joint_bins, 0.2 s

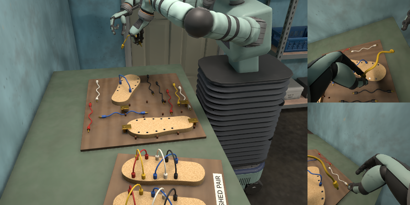R joints 80 54 -45 97 90 -61 62, 616 -53 224, 2 52 -85, 92 33 23, 16, tips 13 20 105, 13 59 105, 5 36 62. L joints 111 58 -74 105 119 -103 140, 530 79 222, -16 -37 -92, -83 -45 32, 3, tips 12 -26 105, 14 -44 106, 6 -38 55. Torso joints 172. Base. Camera 593 1162 632, -10 -82 -56, -99 12 0

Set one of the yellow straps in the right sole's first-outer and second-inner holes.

136 114 122 124 116 125 142 49 128 128 128 128 128 128 128 128 128 129 137 129 136 126 135 147 0 128 128 128 128 128 128 128 128 128 128 128 128 128
